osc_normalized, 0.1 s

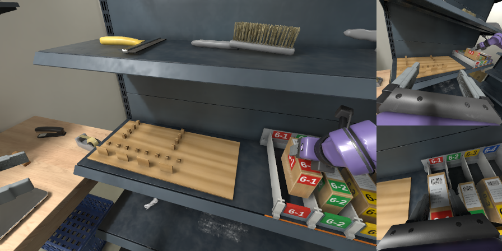R 495 -329 1060, 68 -20 -70, -28 -96 0, 49. L 393 367 1102, 67 -74 -9, -74 -67 0, 94. Base. Head 0 34. Camera 139 0 1399, 82 0 -57, 0 -100 0

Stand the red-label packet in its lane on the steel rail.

[-0.002, 0.000, -0.068, 0.000, 0.000, 0.000, 0.01, 0.000, 0.000, 0.000, 0.000, 0.000, 0.000, -1.00, 0.000, 0.000, 0.000, 0.000, 0.000]
